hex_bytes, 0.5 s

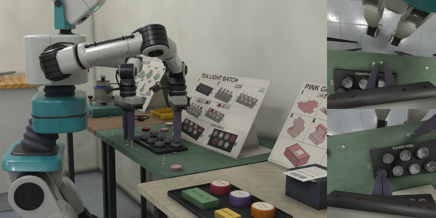R 50 400 1604, 0 100 -1, -17 1 99, 1. L -138 413 1684, 0 100 0, -64 0 77, 17. Base. Camera 1242, 0 18 98, 100 1 0

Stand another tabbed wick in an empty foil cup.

8017FF7F8800800800E62800800800800800800F80800800800
